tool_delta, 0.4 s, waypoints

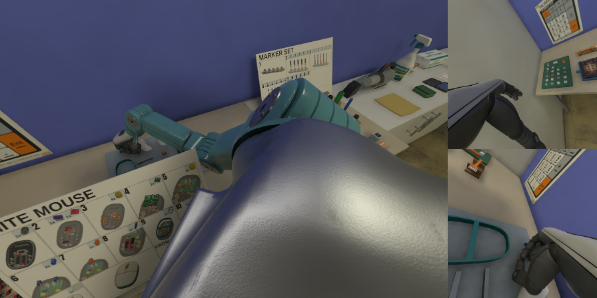R -373 572 440, 0 100 0, -99 0 17, 1, tips 18 34 106, 19 56 108, 6 44 69. L -487 214 -380, 0 100 0, 93 0 -36, 96, tips 15 12 123, 21 -106 124, 4 -106 125. Base. Head -69 51. Camera 1397, 0 78 63, 100 0 0

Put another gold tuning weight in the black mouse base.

R500500492500500498500t501504498i501495498m500500495 L500500500500500500500 B500500500
